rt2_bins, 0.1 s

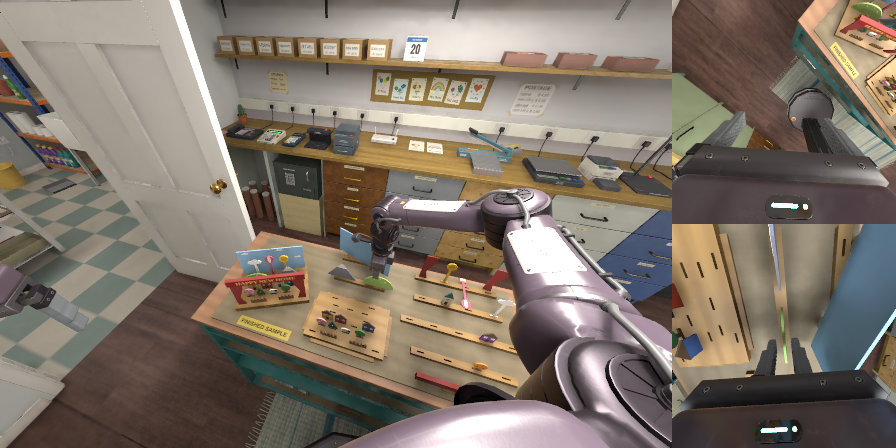R 521 -343 104, 0 0 -100, 77 -64 0, 20. L 419 344 431, 0 0 -100, -1 -100 0, 110. Base. Head -22 42. Camera 122 -20 776, 69 -29 -67, -38 -93 1

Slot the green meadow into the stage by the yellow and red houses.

0 128 128 125 128 128 128 207 128 128 128 128 128 128 0 128 128 128 128 128
